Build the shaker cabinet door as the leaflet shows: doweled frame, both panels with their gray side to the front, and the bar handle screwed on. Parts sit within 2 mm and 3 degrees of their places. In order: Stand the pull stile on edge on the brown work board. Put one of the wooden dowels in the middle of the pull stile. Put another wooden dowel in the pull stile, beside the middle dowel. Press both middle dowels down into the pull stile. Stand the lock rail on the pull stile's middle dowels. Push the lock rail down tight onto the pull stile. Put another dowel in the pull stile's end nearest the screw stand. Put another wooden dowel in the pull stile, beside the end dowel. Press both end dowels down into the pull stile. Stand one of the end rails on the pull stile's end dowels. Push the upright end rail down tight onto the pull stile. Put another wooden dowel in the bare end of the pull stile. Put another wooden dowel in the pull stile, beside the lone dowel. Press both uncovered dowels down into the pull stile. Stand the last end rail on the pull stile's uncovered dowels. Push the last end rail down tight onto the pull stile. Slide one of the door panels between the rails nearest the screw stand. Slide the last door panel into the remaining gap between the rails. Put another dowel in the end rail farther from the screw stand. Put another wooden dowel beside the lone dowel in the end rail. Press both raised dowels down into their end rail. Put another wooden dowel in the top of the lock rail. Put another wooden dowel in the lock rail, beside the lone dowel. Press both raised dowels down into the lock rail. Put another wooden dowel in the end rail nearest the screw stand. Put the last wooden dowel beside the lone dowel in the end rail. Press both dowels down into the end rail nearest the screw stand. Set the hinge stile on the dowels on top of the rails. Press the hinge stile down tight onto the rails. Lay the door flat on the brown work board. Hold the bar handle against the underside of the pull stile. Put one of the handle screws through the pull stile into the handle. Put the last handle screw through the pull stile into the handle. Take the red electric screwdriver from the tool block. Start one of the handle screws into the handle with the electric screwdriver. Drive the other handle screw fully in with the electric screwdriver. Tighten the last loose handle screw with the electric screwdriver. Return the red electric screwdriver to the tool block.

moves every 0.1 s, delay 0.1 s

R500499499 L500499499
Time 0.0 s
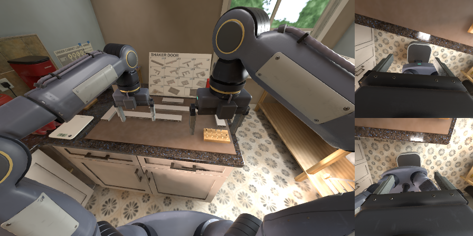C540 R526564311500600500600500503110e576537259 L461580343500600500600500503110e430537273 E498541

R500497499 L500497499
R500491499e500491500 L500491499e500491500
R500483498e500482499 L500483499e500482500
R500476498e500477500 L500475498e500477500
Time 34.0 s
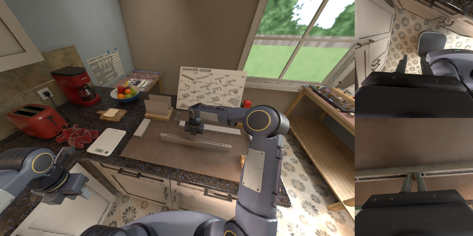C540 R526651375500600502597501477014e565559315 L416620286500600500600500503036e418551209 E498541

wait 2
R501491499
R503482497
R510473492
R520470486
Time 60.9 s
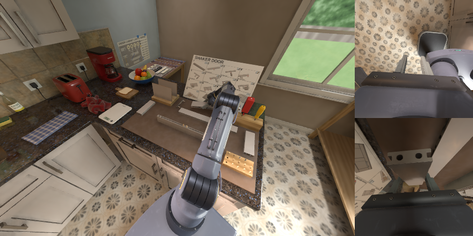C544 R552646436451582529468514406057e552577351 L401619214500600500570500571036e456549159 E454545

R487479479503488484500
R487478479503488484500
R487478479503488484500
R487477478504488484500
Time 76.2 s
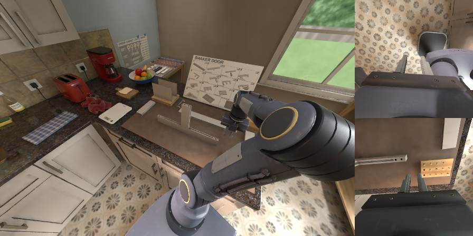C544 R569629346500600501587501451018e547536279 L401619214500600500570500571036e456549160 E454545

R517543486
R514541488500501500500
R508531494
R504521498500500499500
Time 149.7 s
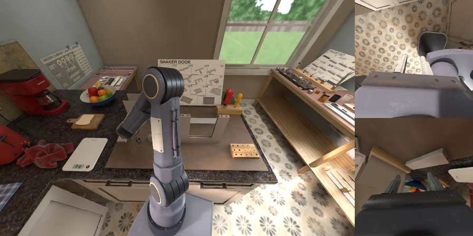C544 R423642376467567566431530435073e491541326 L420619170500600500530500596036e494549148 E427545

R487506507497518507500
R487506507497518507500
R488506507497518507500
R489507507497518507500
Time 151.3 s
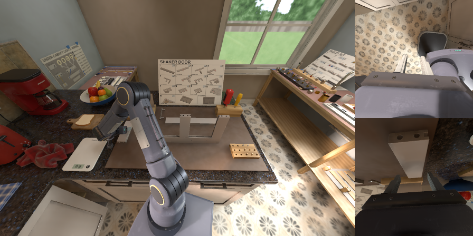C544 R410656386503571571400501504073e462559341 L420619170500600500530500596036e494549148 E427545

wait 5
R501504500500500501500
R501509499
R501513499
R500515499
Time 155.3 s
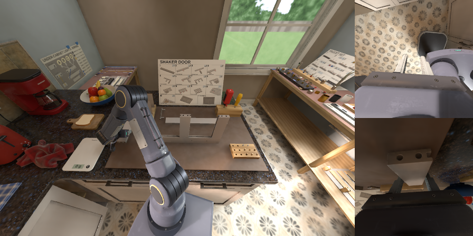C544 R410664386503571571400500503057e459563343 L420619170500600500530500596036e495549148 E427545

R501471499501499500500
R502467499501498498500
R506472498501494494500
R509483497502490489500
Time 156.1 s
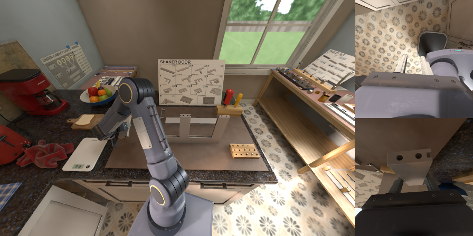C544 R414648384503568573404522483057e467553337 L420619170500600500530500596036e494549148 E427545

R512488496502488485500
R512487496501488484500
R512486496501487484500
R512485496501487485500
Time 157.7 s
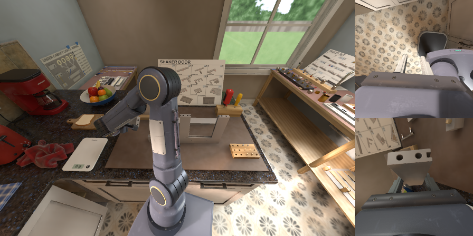C544 R433624378506562579487579440057e489539323 L420619170500600500530500596036e494549148 E427545

R512484496500488484500
R512485495499488485500
R512486495499488485500
R512487495499488485500
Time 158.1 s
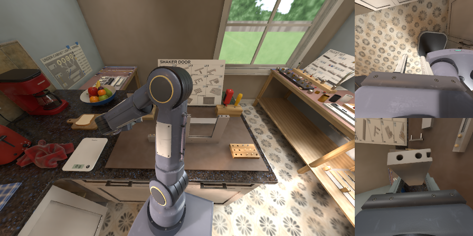C544 R438618376506561579516578439057e496537318 L420619170500600500530500596036e494549148 E427545

R512487496499487484500
R512488496499488484500
R512489496499488485500
R511491495499488485500
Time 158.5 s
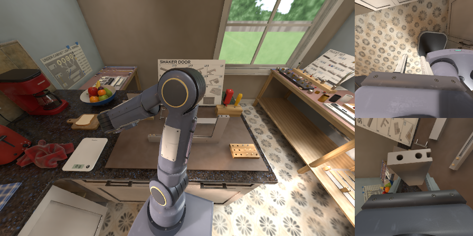C544 R443613374505561579544570443057e503536313 L420619170500600500530500596036e494549148 E427545

R512492495498487485500
R512493495498487485500
R512495496498488485500
R512496496498487485500
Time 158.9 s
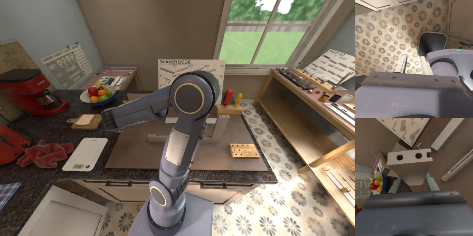C544 R447610372504562578567556452057e510535308 L420619170500600500530500596036e494549148 E427545

R512498496497487485500
R512499495497487485500
R512501495497487485500
R512503495497487486500
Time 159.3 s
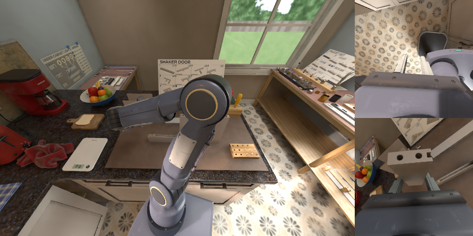C544 R452609370503565576586537464057e516536304 L420619170500600500530500596036e494549148 E427545

R512505496497487486500e509501488
R511507495497487486500
R512509495497487485500
R512511496496487486500
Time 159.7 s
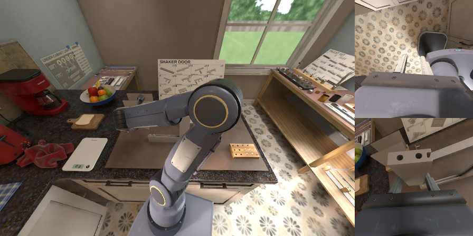C544 R457612368503568573597517481057e519536299 L420619170500600500530500596036e494549148 E427545

R510515497496489488500
R508517497497491491500
R504518498499495495500
R502517499500498498500
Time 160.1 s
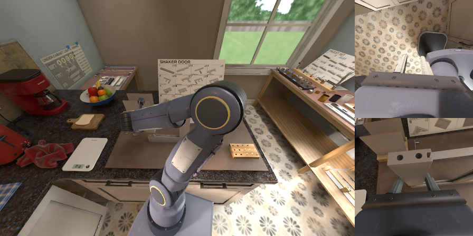C544 R461618367503571570600501495057e521536298 L420619170500600500530500596036e494549148 E427545

R500511500
hold
hold
R500499499
hold
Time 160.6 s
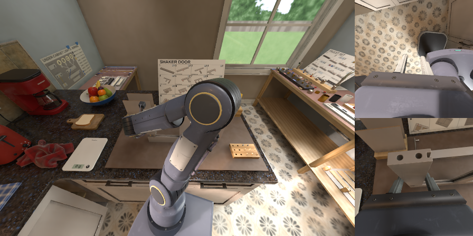C544 R461622367503571571600500496057e518536300 L420619170500600500530500596036e494549148 E427545

hold
R499500501
hold
hold
hold
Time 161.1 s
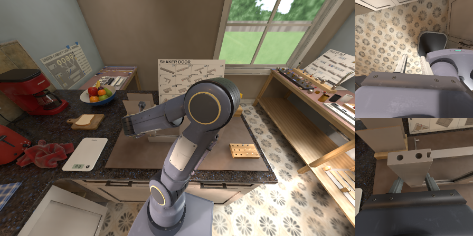C544 R461622367503571571600500496057e518536300 L420619170500600500530500596036e494549148 E427545

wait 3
R500504500
R500509501
R500511501
R500510500
R500509500
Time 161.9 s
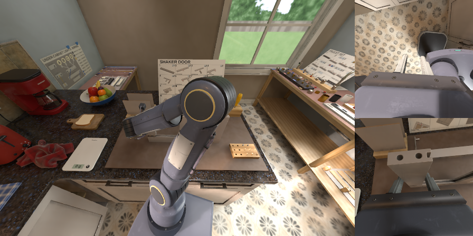C544 R461625367503571571600500496057e516536302 L420619170500600500530500596036e494549148 E427545

R500508500
R500508500
hold
hold
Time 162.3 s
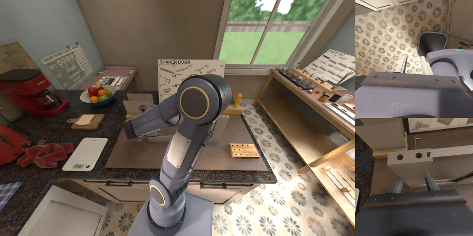C544 R460627368503570572600500496057e514535304 L420619170500600500530500596036e494549148 E427545

hold
hold
R500503500
R500501500498499500518
hold
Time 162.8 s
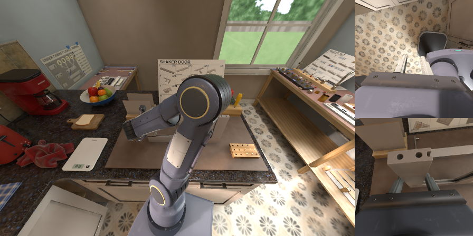C544 R461627367503570571600500496057e514535303 L420619170500600500530500596036e494549148 E427545

R500501500499500500500
hold
hold
hold
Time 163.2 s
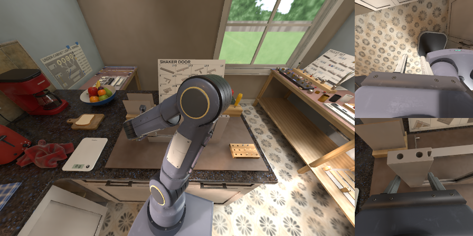C544 R461627367503571571600500496075e514535303 L420619170500600500530500596036e494549148 E427545

R500498499
R500493496
R500485492
R500475487
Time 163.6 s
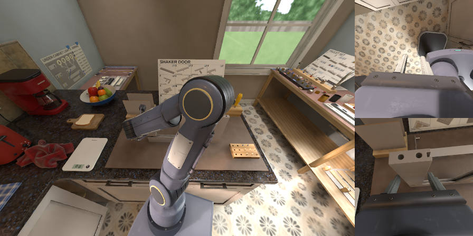C544 R461626366503571571600500496075e515535302 L420619170500600500530500596036e494549148 E427545

R500466484
R500460491
R500457503500500500460
R500457514500500500460
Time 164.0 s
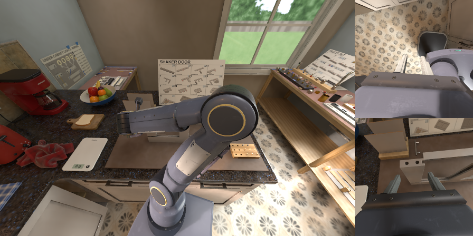C544 R460611362502571571600500496075e525538296 L420619170500600500530500596036e494549148 E427545

R501461519500500500460
R501479515
R501497509
R500504503500500500467
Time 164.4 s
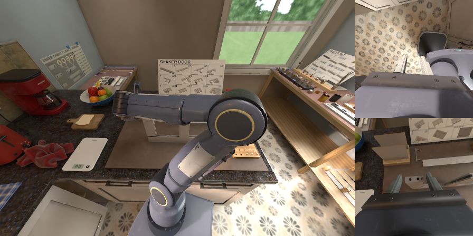C544 R461599368502571570600500497058e528539294 L420619170500600500530500596036e494549148 E427545

hold
R500500500
hold
hold
hold
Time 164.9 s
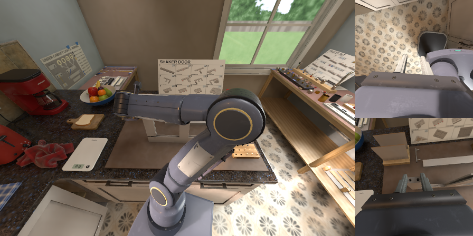C544 R461600368502571570600500497035e528539294 L420619170500600500530500596036e494549148 E427545

hold
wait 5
R500504500
R500509501
R500513501
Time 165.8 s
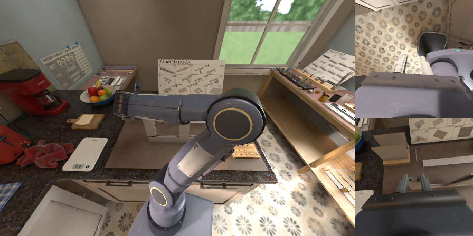C544 R461600368502571570600500497032e528539294 L420619170500600500530500596036e494549148 E427545

R500514501
R499516500
R500520501
R501526502
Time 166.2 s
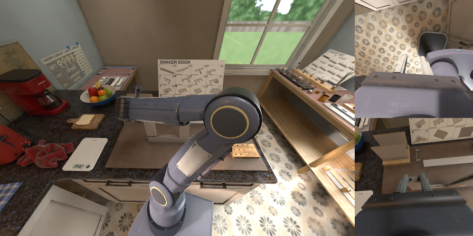C544 R460603369502569572600501497032e526538296 L420619171500600500530500596036e494549149 E427545

R502532502497501499500
R502531502
R499502503499500500500 L499499503
R499502504499500500500
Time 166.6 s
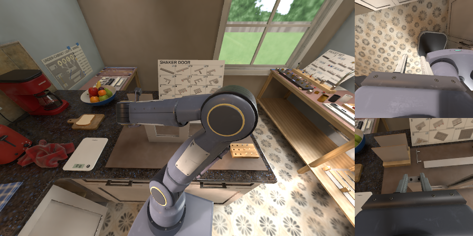C544 R460604370502566575600501497032e525538297 L420620171500600500530500596036e494549150 E427545

hold
hold
hold
R500502500
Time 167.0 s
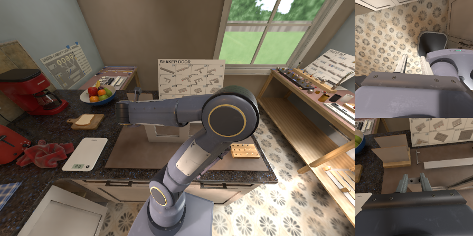C544 R460604369502566575600501497032e526538296 L420619170500600500530500596036e494549148 E427545

R500501501
R500500501
hold
R499499500
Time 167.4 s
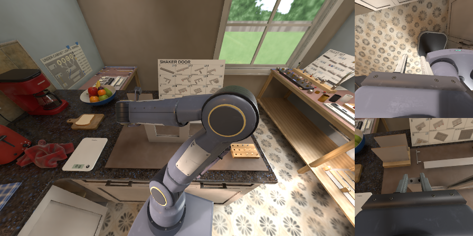C544 R460604369502567574600501497032e526538296 L420619170500600500530500596036e494549148 E427545

R500492500
R500485498
R501481485500498500500
R502481471500496500500
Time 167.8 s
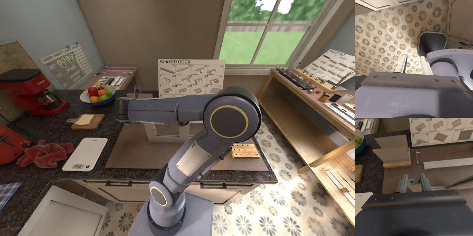C544 R460601369502567574600501497032e527539295 L420619170500600500530500596036e494549148 E427545

R505487457499494500500
R507495450498493500500
R510501446497490500500
R513505447495487500500
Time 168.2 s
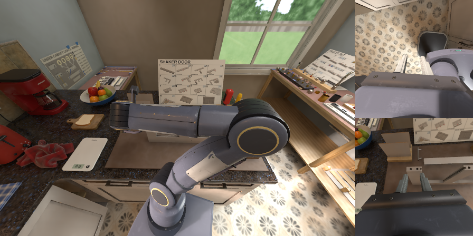C544 R461595353496568573600501505032e538544290 L420619170500600500530500596036e494549148 E427545

R516509453493484500500
R517512461492483500500
R517514471492483500500
R516515477492483499500e534544508
